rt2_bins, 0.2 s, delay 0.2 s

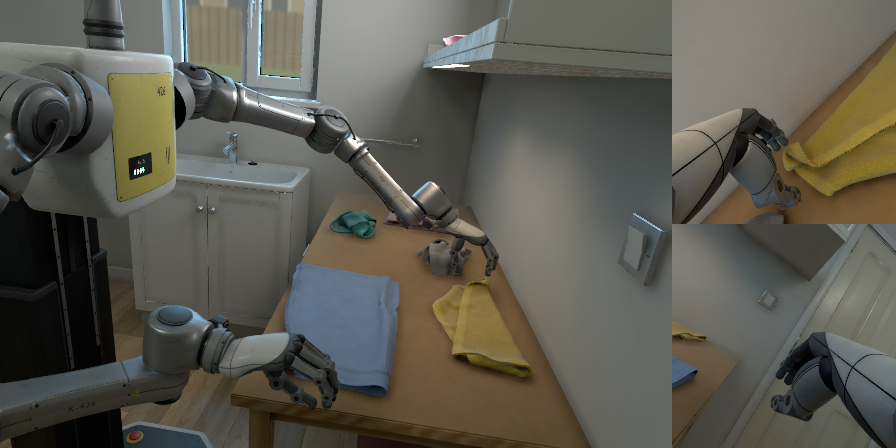R 516 -259 903, 71 0 -71, 70 -8 71, 24, tips 15 31 134, 25 71 135, 6 71 135, -11 71 132. L 844 384 859, 21 0 -98, -96 22 -20, 64, tips 12 -11 134, 25 -91 135, 7 -91 135, -11 -92 131. Base. Camera 577 -807 1363, -10 94 -33, 99 13 8

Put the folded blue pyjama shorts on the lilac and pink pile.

0 128 128 128 128 128 128 196 128 128 128 128 128 128 128 128 128 128 128 128 114 128 145 127 134 132 98 128 128 128 128 128 128 128 128 128 128 128 128 128 128 128
